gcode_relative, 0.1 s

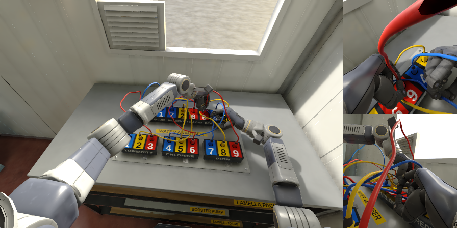R 567 -125 866, 9 84 -53, 60 38 71, 0, tips 19 37 107, 23 52 109, 7 45 63, -10 43 56, -22 42 51. L 639 -106 866, -15 -32 -94, -88 47 -2, 0, tips 19 -38 103, 19 -53 105, 7 -45 63, -10 -43 56, -22 -42 51. Base. Camera 107 8 1387, 68 6 -73, 9 -100 0

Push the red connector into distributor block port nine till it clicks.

G4 P0
